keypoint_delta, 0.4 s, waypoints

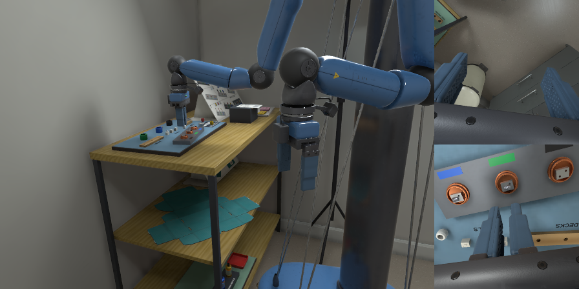R -155 267 1159, -1 100 -1, -25 -1 -97, 14. L 156 260 587, 0 100 0, 24 0 -97, 94. Base. Camera 1200, -1 30 95, 100 5 0

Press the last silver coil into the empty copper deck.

R428515539505499500496499503 L499500500500501501500501501 B500500500
